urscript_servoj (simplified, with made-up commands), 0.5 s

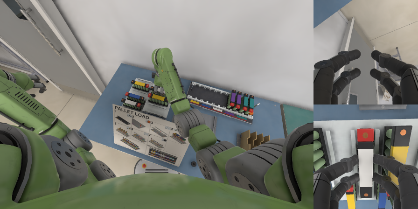R joints -21 14 40 57 122 145 -19, 545 -24 171, -1 0 -100, -95 31 0, 18, tips 18 -16 146, 18 17 146, -18 17 146, -18 -17 146. L joints 47 -12 72 86 113 161 14, 400 520 382, 38 32 -87, -65 76 0, 17, tips 18 16 146, 18 -17 147, -18 -17 146, -18 16 146. Torso joints 844. Base. Head 0 62. Camera 98 2 822, 47 0 -88, 0 -100 0
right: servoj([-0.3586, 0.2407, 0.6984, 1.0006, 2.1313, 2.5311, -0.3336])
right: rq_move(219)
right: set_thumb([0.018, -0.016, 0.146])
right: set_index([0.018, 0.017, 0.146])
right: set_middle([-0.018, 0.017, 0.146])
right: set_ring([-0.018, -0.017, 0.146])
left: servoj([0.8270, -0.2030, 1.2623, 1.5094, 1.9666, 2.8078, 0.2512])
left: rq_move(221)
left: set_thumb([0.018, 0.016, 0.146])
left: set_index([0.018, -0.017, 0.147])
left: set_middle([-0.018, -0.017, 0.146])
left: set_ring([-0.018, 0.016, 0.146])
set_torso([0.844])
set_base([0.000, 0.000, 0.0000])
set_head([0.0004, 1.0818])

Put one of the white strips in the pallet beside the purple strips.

right: servoj([-0.2830, 0.0336, 0.9890, 0.9763, 2.0266, 2.6550, -0.3549])
right: rq_move(248)
right: set_thumb([0.018, 0.003, 0.138])
right: set_index([0.018, -0.009, 0.134])
right: set_middle([-0.018, -0.011, 0.133])
right: set_ring([-0.018, 0.009, 0.134])
left: servoj([0.8274, -0.2065, 1.2443, 1.5301, 1.9732, 2.8010, 0.2572])
left: set_thumb([0.018, 0.016, 0.147])
set_torso([0.848])
set_head([0.0027, 1.0808])
